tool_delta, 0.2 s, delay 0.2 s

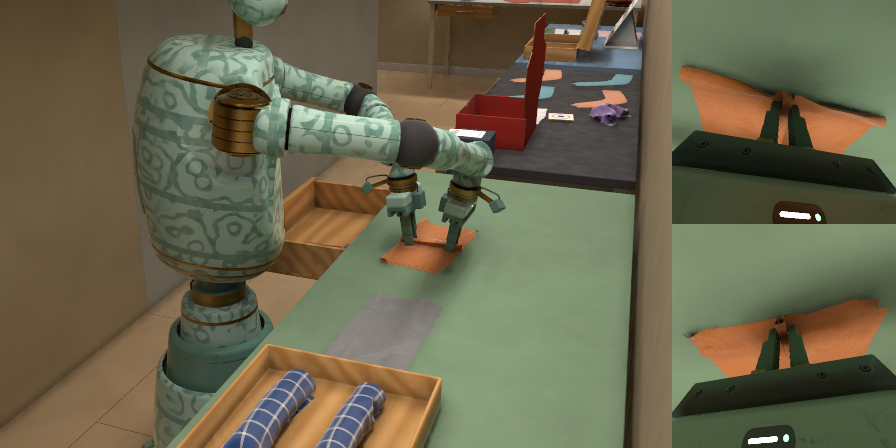R 260 696 1586, -15 99 7, -42 1 -91, 13. L 171 697 1623, 16 98 -8, 44 0 90, 13. Base. Camera 1512, 0 38 93, 100 0 0

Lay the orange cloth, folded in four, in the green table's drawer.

R500499503500500499494 L500500503501500500495 B500500500
